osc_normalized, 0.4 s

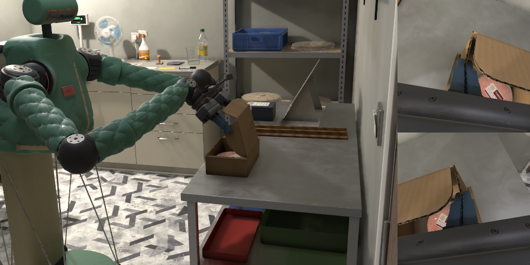R 845 -115 175, 75 -6 -66, -9 -100 -2, 2. L 844 95 175, 75 7 -66, 11 -99 2, 2. Base. Camera 1244 -1705 666, -29 91 -29, 95 29 -4

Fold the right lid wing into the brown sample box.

[-0.165, -0.004, -0.149, 0.007, -0.453, -0.009, 1.00, -0.166, 0.000, -0.146, -0.001, -0.455, 0.010, 1.00, 0.000, 0.000, 0.000]
